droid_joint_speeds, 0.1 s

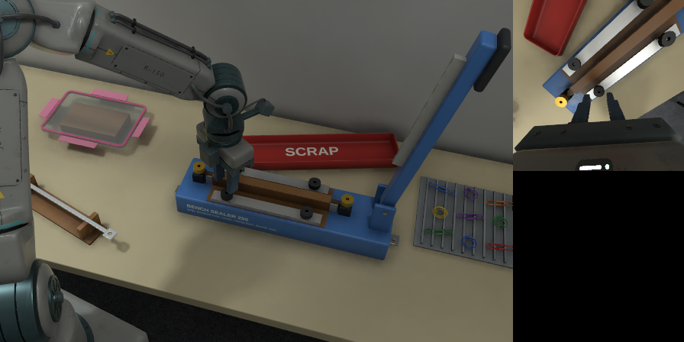R joints -37 37 -66 117 43 54 151, 479 -104 116, 0 0 -100, -40 -92 0, 30. Torso joints 496. Base. Camera -138 -466 951, 60 29 -75, 45 -89 2

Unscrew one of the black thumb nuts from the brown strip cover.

[0.09, 0.08, 0.12, 0.03, 0.10, -0.09, -0.07, 0.73, 0.000, 0.000, 0.000, 0.00]
